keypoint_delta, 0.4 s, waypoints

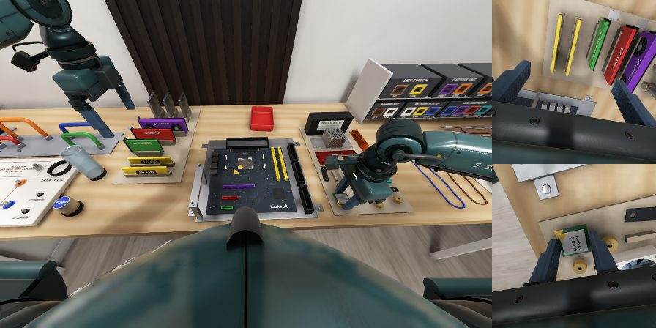R 270 406 219, 0 100 0, -5 0 100, 40. L -318 240 353, 0 100 0, -3 0 100, 110. Base. Head 0 50. Camera 431, 0 77 64, 100 0 0

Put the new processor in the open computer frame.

R498487501499499505499499496 B500500500
